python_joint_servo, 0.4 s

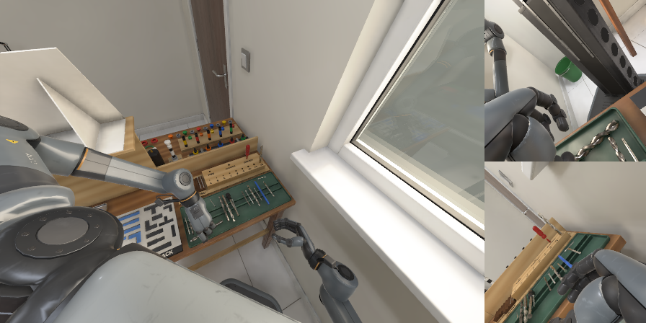R joints -22 29 -31 99 -59 30 155, 364 -19 57, -9 98 -17, 99 6 -16, 30, tips 17 23 123, 26 70 125, 6 70 124, -15 70 121. L joints 56 92 -108 116 -52 42 48, 282 234 44, 11 -8 -99, 60 80 0, 15, tips 17 -24 108, 26 -67 109, 6 -44 75, -13 -40 67. Torso joints 697. Base. Head 20 48. Camera 124 27 666, 63 23 -74, 34 -94 0
right.servo_j([-0.383, 0.513, -0.545, 1.728, -1.032, 0.516, 2.702])
right.gripper.move(0.030)
right.move_thumb(0.017, 0.023, 0.123)
right.move_index(0.026, 0.070, 0.125)
right.move_middle(0.006, 0.070, 0.124)
right.move_ring(-0.015, 0.070, 0.121)
left.servo_j([0.978, 1.603, -1.884, 2.029, -0.902, 0.725, 0.835])
left.gripper.move(0.015)
left.move_thumb(0.017, -0.024, 0.108)
left.move_index(0.026, -0.067, 0.109)
left.move_middle(0.006, -0.044, 0.075)
left.move_ring(-0.013, -0.040, 0.067)
torso.move(0.697)
base.move(0.000, 0.000, 0.000)
head.move(0.352, 0.838)

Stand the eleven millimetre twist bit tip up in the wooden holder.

right.gripper.move(0.031)
right.move_thumb(0.017, 0.023, 0.124)
right.move_middle(0.006, 0.070, 0.125)
left.servo_j([0.835, 1.684, -1.859, 2.096, -0.658, 0.493, 0.852])
left.gripper.move(0.012)
left.move_thumb(0.017, -0.025, 0.108)
left.move_index(0.026, -0.066, 0.109)
left.move_middle(0.006, -0.043, 0.075)
